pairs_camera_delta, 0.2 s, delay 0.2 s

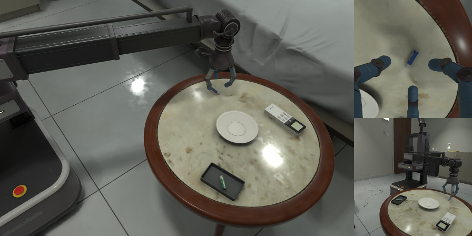R 165 -143 1025, 1 66 75, 79 -47 39, 61, tips 0 -47 147, 31 18 147, -28 16 147. Camera 1151, 1 -66 -75

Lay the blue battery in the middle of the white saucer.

position x=+0 y=-2 z=+2 rotation rx=-0.1 ry=-1.1 rz=+0.6 grip=-26 thumb thumb_x=+0 thumb_y=+19 thumb_z=+0 index index_x=-10 index_y=-6 index_z=+0 middle middle_x=+8 middle_y=-5 middle_z=+0
